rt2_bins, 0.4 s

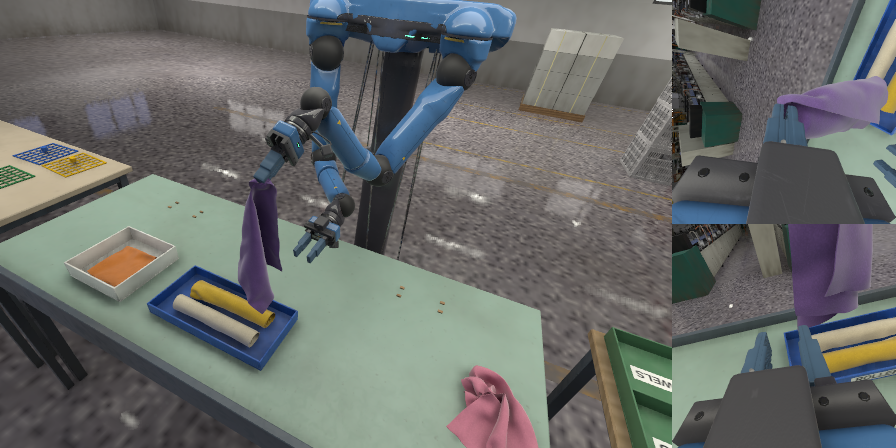R 587 -3 229, 97 -8 -21, -8 -100 -1, 34. L 658 -74 476, 81 -14 -57, -58 -8 -81, 3. Base. Camera 1186 326 824, -75 -31 -58, -43 90 8

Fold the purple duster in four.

0 129 113 129 130 134 100 164 128 103 128 128 128 128 248 128 128 128
